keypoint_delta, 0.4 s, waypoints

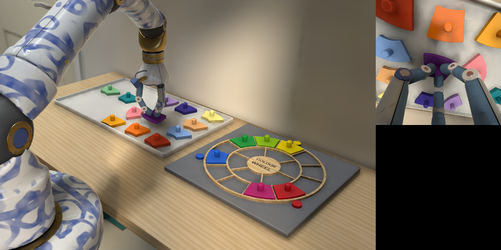R -84 497 1094, 1 100 0, -54 1 84, 9, tips 0 -13 146, 11 6 146, -11 6 146. Base. Camera 543, 1 44 90, 100 -3 0

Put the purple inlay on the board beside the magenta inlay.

R535462448492500504502500488t500506497i493496497m507495496 B500500500
